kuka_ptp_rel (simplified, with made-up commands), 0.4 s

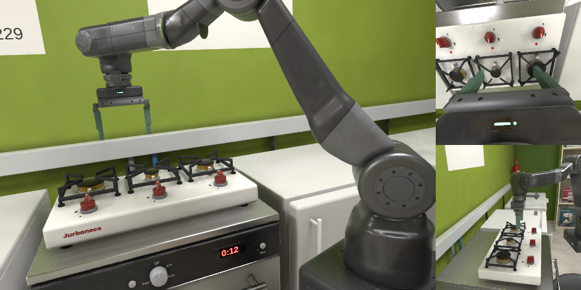R joints -35 43 49 0 89 50, 600 300 1092, 0 0 -100, 26 97 0, 110. Torso joints 444. Base. Camera -159 528 1215, 80 -56 -23, -58 -81 -7

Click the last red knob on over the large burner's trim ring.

END
